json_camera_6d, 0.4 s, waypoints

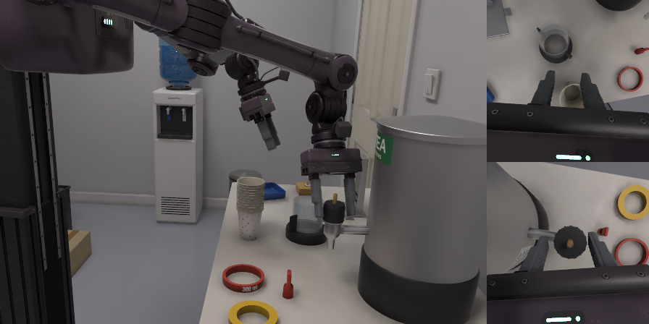R 180 96 812, 5 99 -16, -98 2 -21, 56. L 74 -47 1026, 37 92 11, -31 24 -92, 36. Base. Camera 475, 3 -96 -26
{"right": {"position": [0.180, 0.096, 0.812], "rotation": [0.205, -0.165, -0.965, -0.977, 0.020, -0.211], "gripper": 0.056}, "left": {"position": [0.074, -0.047, 1.026], "rotation": [0.876, -0.310, -0.370, -0.306, 0.237, -0.922], "gripper": 0.036}, "base": [0.000, 0.000, 0.000]}

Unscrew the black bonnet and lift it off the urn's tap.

{"right": {"position": [0.179, 0.096, 0.810], "rotation": [0.188, -0.172, -0.967, -0.981, 0.017, -0.193], "gripper": 0.016}, "left": {"position": [0.074, -0.047, 1.026], "rotation": [0.876, -0.309, -0.370, -0.306, 0.238, -0.922], "gripper": 0.036}, "base": [0.000, 0.000, 0.000]}
